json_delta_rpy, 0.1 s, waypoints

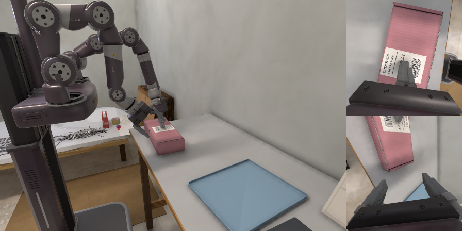R 381 -180 158, 64 1 -77, 77 0 64, 94. L 463 -2 81, 9 -37 -92, -100 -4 -8, 0. Base. Camera 206 -980 503, 29 89 -34, 94 -33 -3

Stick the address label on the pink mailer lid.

{"right": {"position": {"x": -1.4, "y": -23.9, "z": 5.0}, "rotation": {"roll": -0.3, "pitch": -0.4, "yaw": -0.3}}, "left": {"position": {"x": -0.9, "y": -0.3, "z": -2.4}, "rotation": {"roll": 0.1, "pitch": 0.0, "yaw": 0.0}}}
